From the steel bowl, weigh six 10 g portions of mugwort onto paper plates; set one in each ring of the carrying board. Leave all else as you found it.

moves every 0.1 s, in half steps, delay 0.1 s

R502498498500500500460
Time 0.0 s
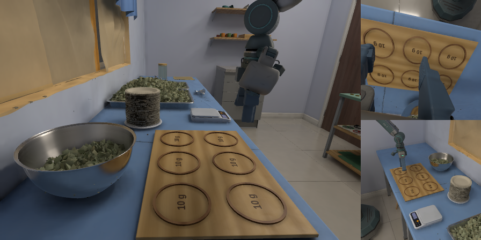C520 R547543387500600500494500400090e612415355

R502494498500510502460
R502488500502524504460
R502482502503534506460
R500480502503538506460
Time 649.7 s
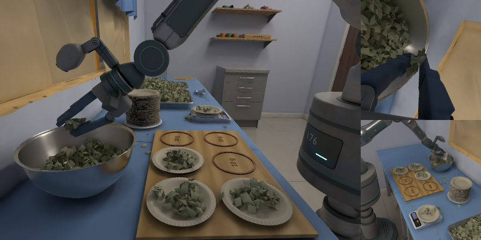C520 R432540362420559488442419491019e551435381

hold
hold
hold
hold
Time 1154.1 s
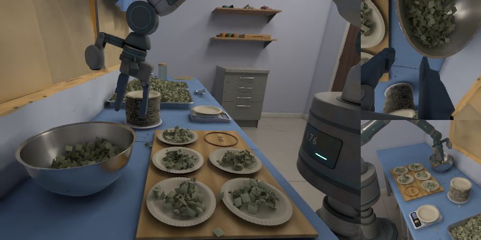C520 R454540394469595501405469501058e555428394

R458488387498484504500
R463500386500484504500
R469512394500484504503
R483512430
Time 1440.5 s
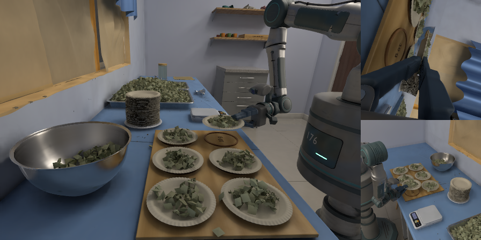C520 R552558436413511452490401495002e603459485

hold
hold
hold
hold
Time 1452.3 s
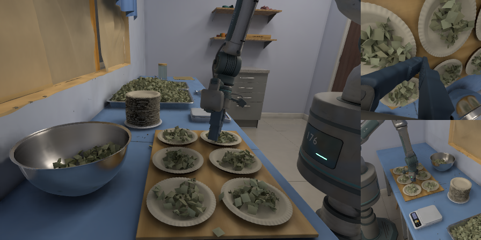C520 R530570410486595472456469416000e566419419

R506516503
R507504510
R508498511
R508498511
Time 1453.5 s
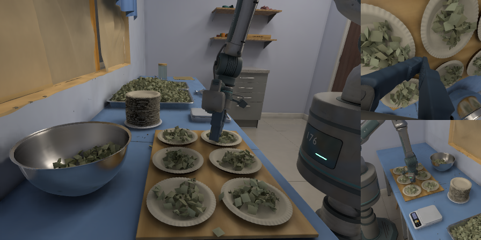C520 R531569411486595473456469416000e568417420

R499462494
hold
hold
hold
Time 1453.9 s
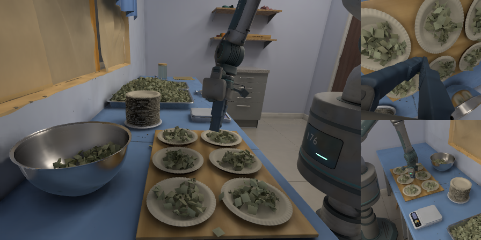C520 R530561410486595473456469416000e573411417

hold
R502488499495512503500
R501478497491526505500
R497470495488532507500
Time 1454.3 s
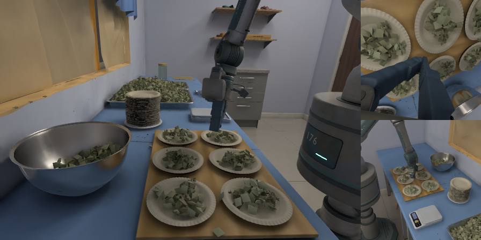C520 R530561410485595472454468417000e573411417

R495472489487530506500
R493476483488528507500
R489478480489526506500
R489484475488524505500
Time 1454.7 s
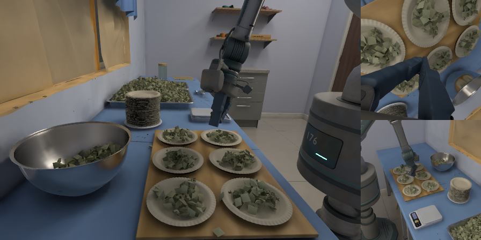C520 R529555409475591468439459432000e577408418

R486490472487522504510
R486496471489522503507
R487498470489522504500
R488498470490520502500
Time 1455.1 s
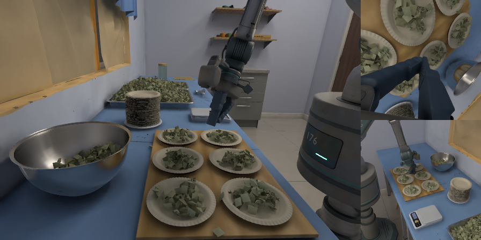C520 R526554404467588466430453446000e577407416

R488498469490520503500
R487498469492520504500
R489498469492520505504
R490498471493518503500
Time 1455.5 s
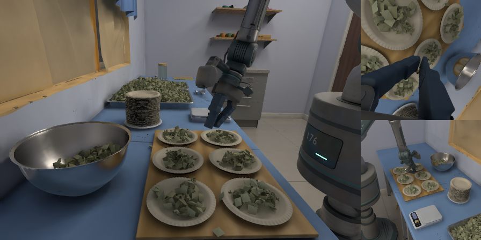C520 R523554398460585466424449460004e576408413

R490498469494518503500
R491500469494518504500
R490498469494518504503
R491498470497516503500
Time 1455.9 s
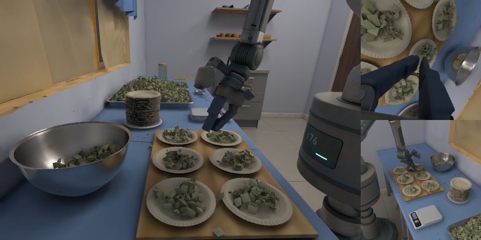C520 R521554392454583467421445473006e574409409

R490498470497516503500
R492500469499516504500
R491498470499514504500
R492498470499514504500
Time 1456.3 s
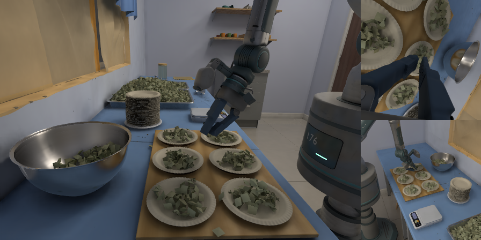C520 R518554386449581471419443483008e572409403

R494498471499514504503
R495500470501514504500
R495498470501514504504
R494498470501514504500
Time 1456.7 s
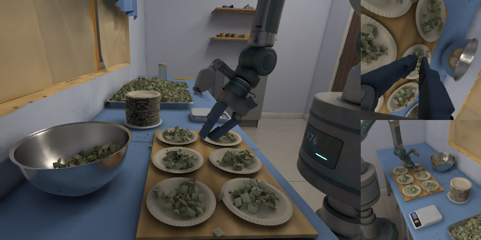C520 R517554380445580476419441491011e571410396

R495498471503514505500
R495500469503512505500
R496500469503512505500
R495498471504512504503
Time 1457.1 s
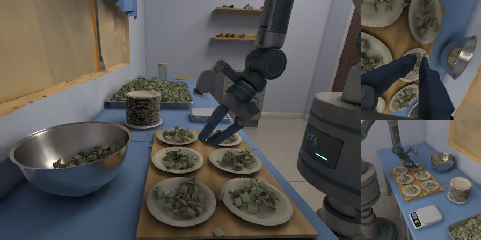C520 R515554374440578482421439498012e570410388

R497498472504512504500
R496498470504512504500
R498498470506512504500
R499498470506512506500
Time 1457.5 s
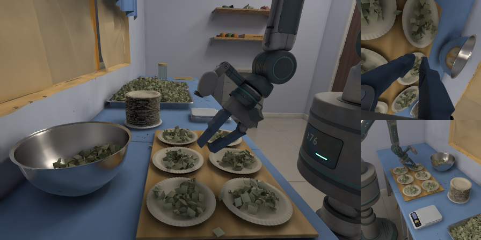C520 R514555368437577489422437503015e570411379

R498498470506512506500
R498500472504512506503
R499498472504512506500
R501498472504514506500
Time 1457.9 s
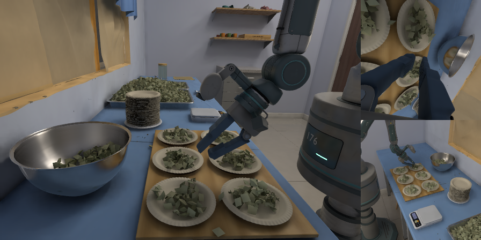C520 R513555362434575498425434507017e571413370

R500496470506514506500
R501498472507514505500
R501500472504514504500
R502500473503514504500
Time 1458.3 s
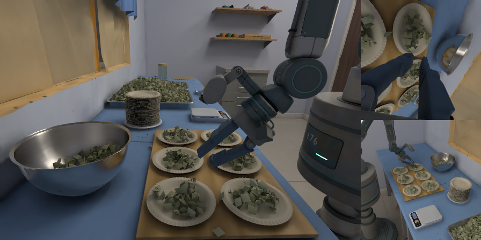C520 R513555356431572507429431512018e573415360

R501498471503514506503
R503498473503516506500
R502498471503516505500
R503498472503516505500
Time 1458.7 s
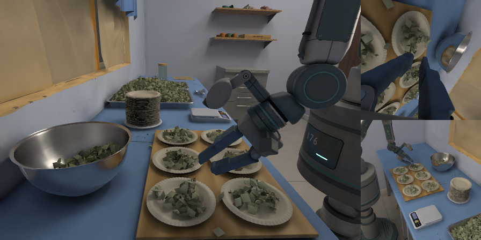C520 R513555351430570515432428517021e575417352

R503496472502518506500
R504496474501518504500
R505498473499520504500
R506498472499520503503
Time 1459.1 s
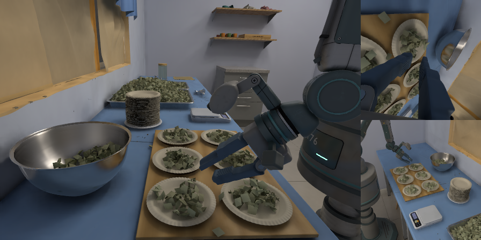C520 R513555345430567525437426524021e578420345

R505498472497520503500
R505498473496522502500
R507500474496524502504
R508500473496524500500
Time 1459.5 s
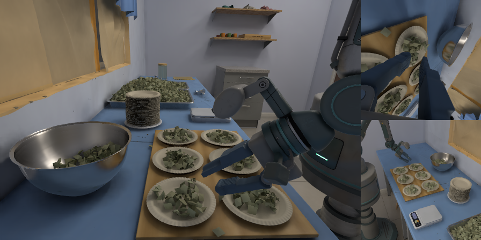C520 R514555339433566534443425534024e580423339

R509500473496524500500
R509500474493524500500
R509502476492526499500
R510506477490526498500
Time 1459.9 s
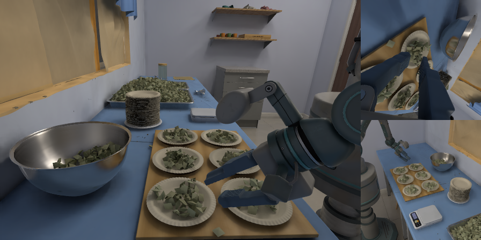C520 R516556333440567543450426546026e582426334

R508508479492526497500
R507506487494518497500
hold
hold
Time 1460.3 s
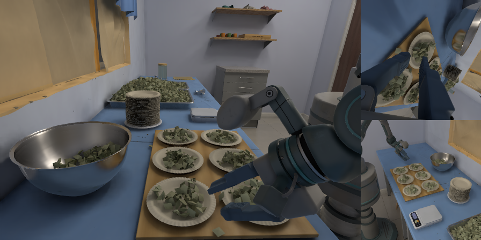C520 R517557329449571548457430557026e581428332

hold
hold
R500498503
R500498506
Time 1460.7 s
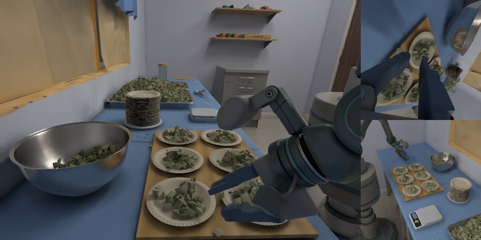C520 R517557329449571548457430558026e581428332

hold
hold
hold
R505504497495512496500
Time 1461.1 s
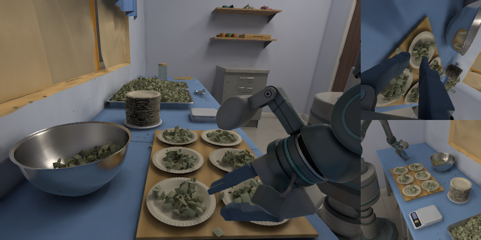C520 R517558329449571548457430558026e581428332

R509514492492524493500
R508520491489532491500
R508520493489532492500
R507518497487534491500
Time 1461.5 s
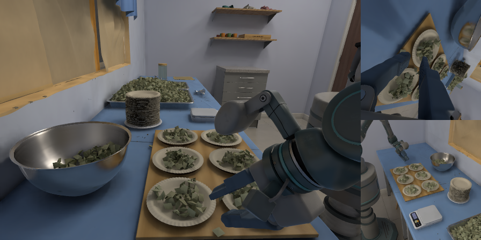C520 R518560328458575551463434566026e579431331

R509518501485534489500
R508518502486536488500
R506518500484536487500
R506518500484536486500
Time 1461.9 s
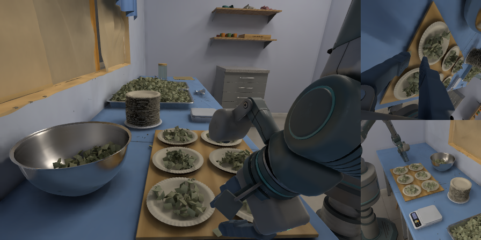C520 R520564327476582552476443579026e575434333

R506516500485534488500
R504510499489522492500
hold
R504498502
